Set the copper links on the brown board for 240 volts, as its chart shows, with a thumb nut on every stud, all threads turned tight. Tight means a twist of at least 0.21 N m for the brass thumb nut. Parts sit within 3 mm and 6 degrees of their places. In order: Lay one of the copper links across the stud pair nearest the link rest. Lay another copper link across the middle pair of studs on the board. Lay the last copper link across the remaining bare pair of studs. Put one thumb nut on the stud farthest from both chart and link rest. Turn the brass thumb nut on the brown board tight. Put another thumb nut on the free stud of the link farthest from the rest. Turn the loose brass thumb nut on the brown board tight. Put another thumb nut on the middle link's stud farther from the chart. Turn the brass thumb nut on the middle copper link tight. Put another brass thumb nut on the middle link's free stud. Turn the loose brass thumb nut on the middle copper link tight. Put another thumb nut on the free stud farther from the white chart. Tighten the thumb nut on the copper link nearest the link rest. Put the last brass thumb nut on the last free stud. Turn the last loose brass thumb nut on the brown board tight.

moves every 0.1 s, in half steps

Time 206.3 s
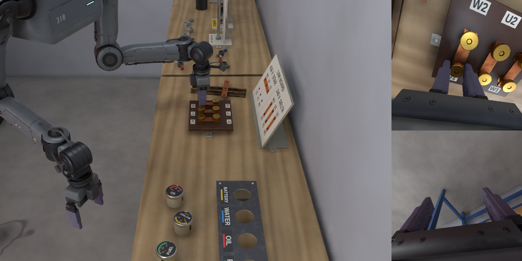C536 R419738472500600500543500590094e348667526 L505733617500600500514500401027e420674608

hold
hold
hold
hold
Le493500506
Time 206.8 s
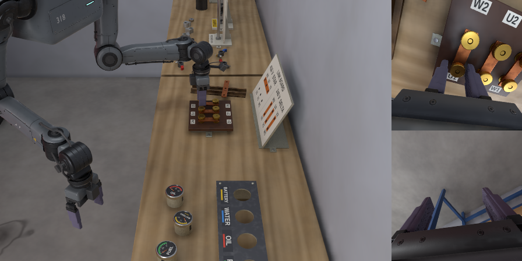C536 R419738472500600500543500590094e348667526 L505733618500600500513500401035e420674608

hold
Le484500511
hold
Le486500513
hold
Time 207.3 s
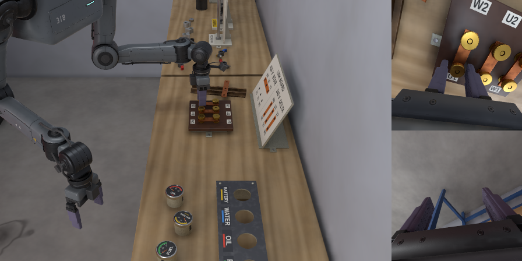C536 R419738472500600500543500590094e348667526 L505733618500600500513500401035e417674611

L500492500
L500482500
L500466498
L496452499500498500500
L480444500500484500500e478494490
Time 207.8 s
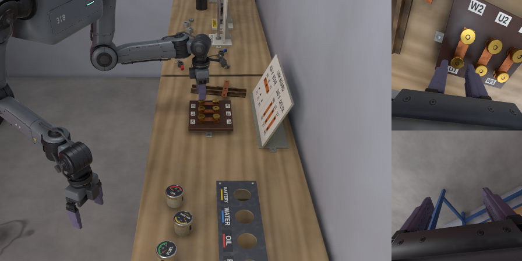C536 R419738472500600500543500590094e348667526 L504724618500600500516500401035e416674608

L464442501500472500500e460492506
L468462503500478502500e468494515
Le488500519
L502498500500498500515e495502524
L478492501500484500500
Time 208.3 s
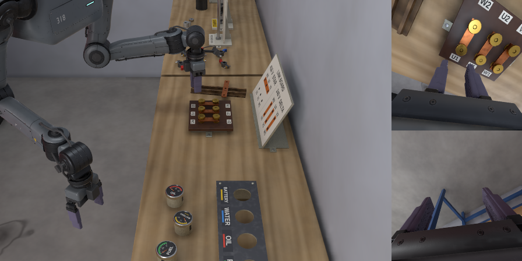C536 R419738472500600500543500590094e348667526 L500717618500600500528500404035e410673612

L435480501500460500500e435480520
L412478500500444500500e413470534
L414486501500440500500e416466540
L433494502500440500500e431468533
L447496501500440500500e448470537
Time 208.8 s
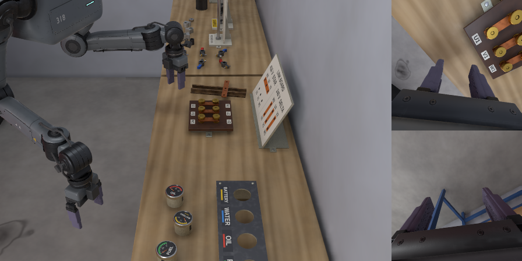C536 R419738472500600500543500590094e348667526 L479713618501600500574500433050e390665620

L459498500500446502500e464476534
L472500502500456502500e475484519
L482500502500470500500e483490508
L490500500500486500500e491494504
L496500499500496500500e496498501
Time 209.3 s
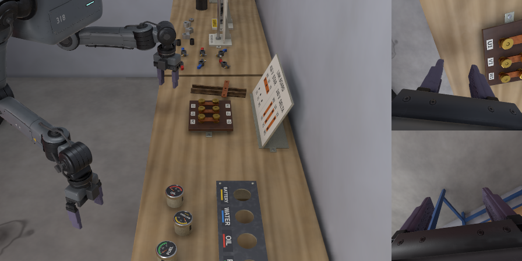C536 R418738472500600500543500590094e348667526 L473713618500600500591500458050e383661625

hold
hold
hold
hold
hold
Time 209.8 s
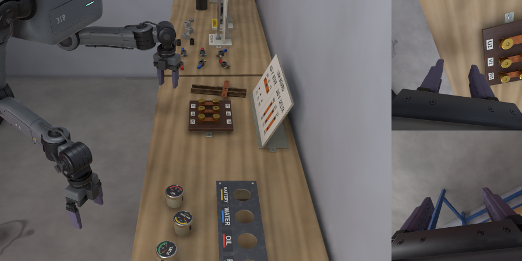C536 R419738472500600500543500590094e348667526 L473713618500600500591500458050e383661625

hold
hold
hold
hold
hold
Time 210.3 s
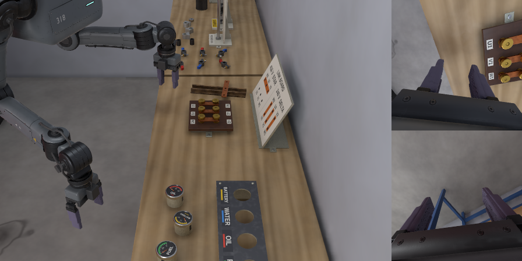C536 R419738472500600500543500590094e348667526 L473713618500600500591500458050e383661625

done
